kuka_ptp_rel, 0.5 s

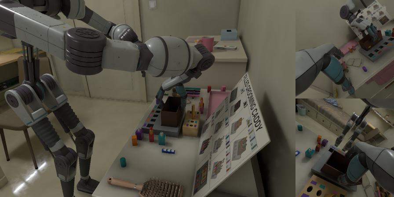R joints 88 12 -87 59 101 -104 -131, 688 -3 89, 0 0 -100, -100 0 0, 64, tips 22 15 153, 30 99 154, 6 99 154. L joints 21 64 -29 137 17 -58 53, 531 247 157, 22 -4 -97, -96 18 -22, 119, tips 22 14 152, 30 -130 154, 6 -130 154. Torso joints 517. Base. Camera 864 -794 528, -31 84 -44, 95 31 -7

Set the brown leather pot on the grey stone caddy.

R: PTP_REL {A1 -0.01, A2 -0.05, A3 -0.01, A4 -0.11, A5 -0.02, A6 0.01, A7 -0.06}
R: GRIP(75.2)
R: SET_thumb({thumb_x -1.4, thumb_y -35.8, thumb_z 4.9})
R: SET_index({index_x 0.0, index_y 25.5, index_z 2.9})
R: SET_middle({middle_x 0.0, middle_y 19.3, middle_z 2.9})
